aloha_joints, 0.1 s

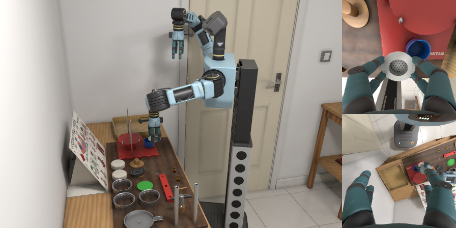R joints 151 44 -98 114 -36 103 163, 282 -131 538, 0 0 -100, 0 100 0, 112, tips 19 -66 131, 19 66 131, -19 66 131, -19 -66 131. L joints 83 33 -110 110 -104 70 11, 384 89 103, -1 0 -100, 35 -94 0, 52, tips 19 33 131, 19 -36 131, -19 -35 131, -19 33 131. Torso joints 790. Base. Camera 87 1698 967, 11 -91 -40, -99 -13 1
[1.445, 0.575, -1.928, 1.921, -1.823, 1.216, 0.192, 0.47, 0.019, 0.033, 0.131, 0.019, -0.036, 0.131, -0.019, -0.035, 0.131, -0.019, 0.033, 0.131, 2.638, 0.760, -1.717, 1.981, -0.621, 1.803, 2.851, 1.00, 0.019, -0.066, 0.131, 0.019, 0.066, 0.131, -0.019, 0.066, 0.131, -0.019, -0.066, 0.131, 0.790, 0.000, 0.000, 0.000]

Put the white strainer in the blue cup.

[1.420, 0.443, -1.890, 1.727, -1.776, 1.214, 0.126, 0.33, 0.019, 0.022, 0.129, 0.019, -0.019, 0.128, -0.019, -0.018, 0.128, -0.019, 0.016, 0.127, 2.638, 0.760, -1.716, 1.982, -0.620, 1.802, 2.852, 1.00, 0.019, -0.066, 0.131, 0.019, 0.066, 0.131, -0.019, 0.066, 0.131, -0.019, -0.066, 0.131, 0.790, 0.000, 0.000, 0.000]
